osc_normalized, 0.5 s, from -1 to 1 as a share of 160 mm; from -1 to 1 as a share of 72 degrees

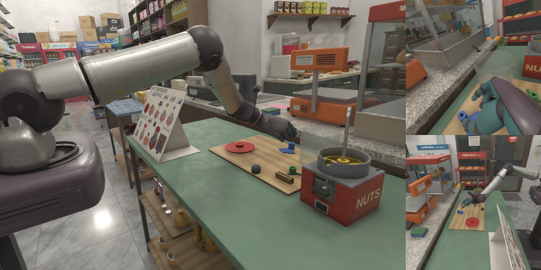R 821 94 90, 73 19 -66, 25 -97 0, 24, tips 14 20 124, 15 75 125, 6 43 74, -10 40 66, -21 39 60. Base. Camera 128 -511 391, 45 84 -31, 87 -50 -7

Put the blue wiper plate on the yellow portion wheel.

[0.034, 0.005, -0.063, 0.000, 0.000, 0.000, 0.49, 0.000, 0.000, 0.000, 0.000, 0.000, 0.000, 0.000, 0.000, 0.000, 0.000, 0.000, 0.000, 0.000, 0.000, 0.000, 0.000, 0.000, 0.000]
